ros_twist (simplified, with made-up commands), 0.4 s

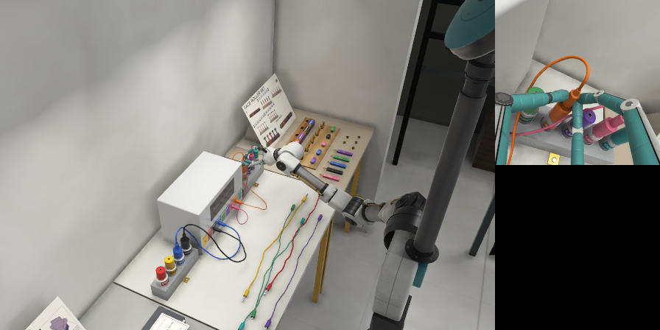R 818 -536 1018, 85 -10 -51, -10 -99 3, 5, tips 0 -19 197, 4 2 200, -2 1 199. Base. Camera -9 978 2341, 37 -69 -62, -88 -47 0

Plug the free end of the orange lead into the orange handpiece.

twist: {linear: {x: 0.006, y: -0.001, z: -0.016}, angular: {x: 0.00, y: -0.01, z: 0.49}}
gripper: {position: 0.053}
thumb: {thumb_x: 0.000, thumb_y: 0.000, thumb_z: 0.000}
index: {index_x: 0.000, index_y: 0.000, index_z: 0.000}
middle: {middle_x: 0.000, middle_y: 0.000, middle_z: 0.000}
cmd_vel: {linear: {x: 0.000, y: 0.000}, angular: {z: 0.000}}
